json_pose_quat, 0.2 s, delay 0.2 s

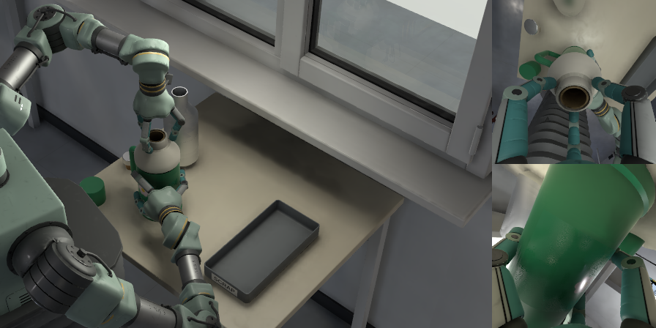R 445 176 96, 22 96 -18, -97 22 -1, 102, tips 0 -83 143, 30 37 148, -31 34 146. L 466 169 241, -1 0 -100, 91 -42 -1, 63, tips 0 39 147, 34 -20 146, -34 -20 146. Base. Camera -228 -1083 1509, 44 57 -69, 80 -59 3
{"right": {"position": [0.445, 0.176, 0.096], "rotation": [0.503, -0.480, 0.599, 0.398], "gripper": 0.102, "thumb": [0.000, -0.083, 0.143], "index": [0.030, 0.037, 0.148], "middle": [-0.031, 0.034, 0.146]}, "left": {"position": [0.466, 0.169, 0.241], "rotation": [0.002, -0.841, -0.541, 0.002], "gripper": 0.063, "thumb": [0.000, 0.039, 0.147], "index": [0.034, -0.020, 0.146], "middle": [-0.034, -0.020, 0.146]}, "base": [0.000, 0.000, 0.000]}

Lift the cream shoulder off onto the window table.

{"right": {"position": [0.444, 0.176, 0.092], "rotation": [0.502, -0.476, 0.600, 0.400], "gripper": 0.087, "thumb": [-0.003, -0.029, 0.148], "index": [0.029, -0.007, 0.142], "middle": [-0.010, -0.012, 0.131]}, "left": {"rotation": [-0.002, -1.000, 0.002, 0.002], "gripper": 0.064}}
